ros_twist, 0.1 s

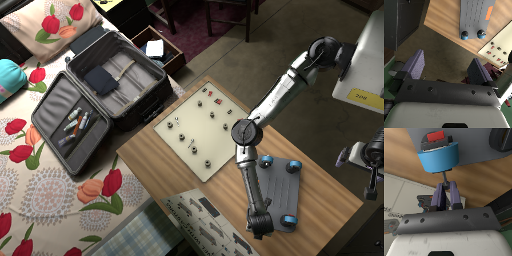R 614 -198 79, 0 0 -100, -26 96 0, 13. L 369 -18 465, 0 0 -100, 0 -100 0, 94. Base. Camera 753 -222 1299, -31 -33 -89, -48 87 -15

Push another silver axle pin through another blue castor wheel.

right_twist: {linear: {x: -0.069, y: -0.021, z: 0.000}, angular: {x: 0.00, y: 0.00, z: 0.00}}
right_gripper: {position: 0.000}
left_twist: {linear: {x: 0.000, y: 0.000, z: 0.000}, angular: {x: 0.00, y: 0.00, z: 0.00}}
left_gripper: {position: 0.094}
cmd_vel: {linear: {x: 0.000, y: 0.000}, angular: {z: 0.00}}
